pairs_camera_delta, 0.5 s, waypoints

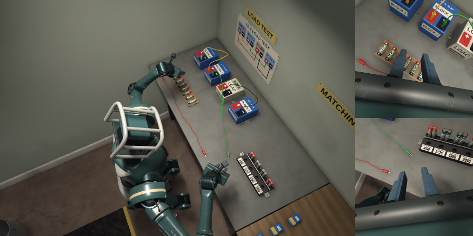R 223 251 1278, 43 -13 89, 83 45 -34, 30. L 24 -295 1608, 52 -8 85, 73 56 -40, 30. Base. Camera 1471, -9 -49 -87

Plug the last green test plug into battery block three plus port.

R: position x=+0 y=+0 z=+0 rotation rx=-0.1 ry=+0.0 rz=+0.0 | L: position x=+0 y=+0 z=+1 rotation rx=-0.1 ry=+0.1 rz=+0.0 | base forward=-7 left=-4 turn_left=-2.4
